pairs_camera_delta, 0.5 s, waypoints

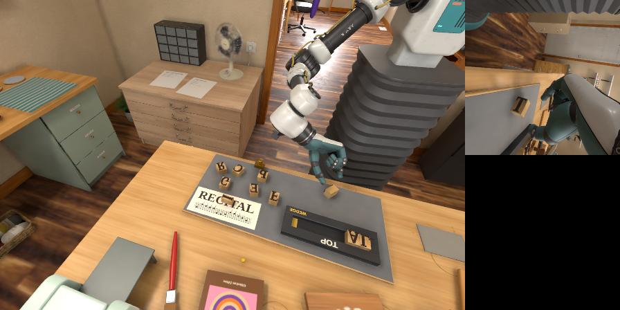R 290 64 636, 27 96 -5, 91 -23 35, 32, tips 15 14 124, 15 79 125, 7 43 74, -10 40 66, -21 39 60. Base. Camera 559, 2 -71 -70

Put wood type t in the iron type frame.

position x=+1 y=+11 z=+12 rotation rx=+0.6 ry=-0.8 rz=-6.1 grip=+1 thumb thumb_x=+0 thumb_y=+0 thumb_z=+0 index index_x=+0 index_y=+1 index_z=+0 middle middle_x=+0 middle_y=+0 middle_z=+0 ring ring_x=+0 ring_y=+0 ring_z=+0 little little_x=+0 little_y=+0 little_z=+0 | base forward=+0 left=+0 turn_left=+0.0
